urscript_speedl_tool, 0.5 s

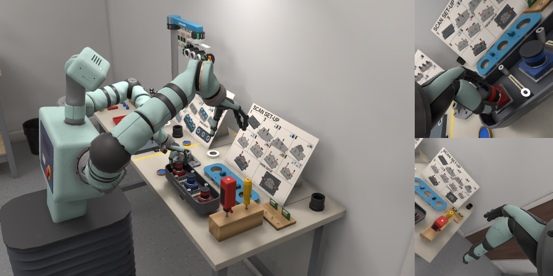R 62 482 996, 0 100 1, 87 0 50, 81, tips 13 -10 103, 18 89 104, 3 90 105. L -111 855 1424, -1 100 0, -85 -1 -53, 43, tips 13 -12 104, 18 -67 105, 3 -67 105. Base. Camera 1746, 1 46 89, 100 -1 0

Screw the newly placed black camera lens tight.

speedl(in_tool([-0.001, 0.000, 0.000, 0.00, 0.00, 0.00]), a=5) # right
rq_move(0) # right
set_thumb([0.000, 0.000, 0.000]) # right
set_index([0.000, 0.000, 0.000]) # right
set_middle([0.000, 0.000, 0.000]) # right
speedl(in_tool([0.001, 0.000, -0.001, 0.00, 0.00, 0.00]), a=5) # left
rq_move(158) # left
set_thumb([0.000, -0.012, 0.000]) # left
set_index([0.000, 0.013, 0.000]) # left
set_middle([0.000, 0.014, 0.000]) # left
set_base([0.000, 0.000, 0.000])
